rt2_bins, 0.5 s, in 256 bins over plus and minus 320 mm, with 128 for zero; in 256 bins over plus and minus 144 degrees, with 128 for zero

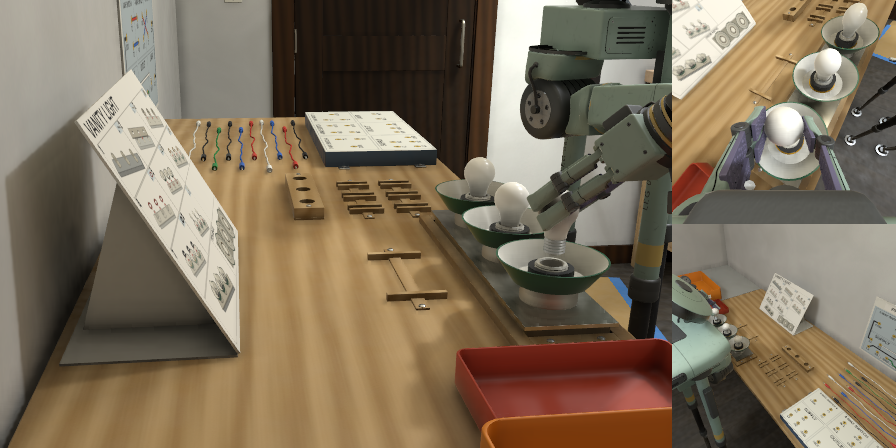R 497 476 997, 37 -62 -69, -91 -40 -13, 45. Base. Camera 971 1241 1253, -24 -92 -31, -97 25 1

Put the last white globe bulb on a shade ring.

0 129 128 119 128 128 128 167 128 128 128
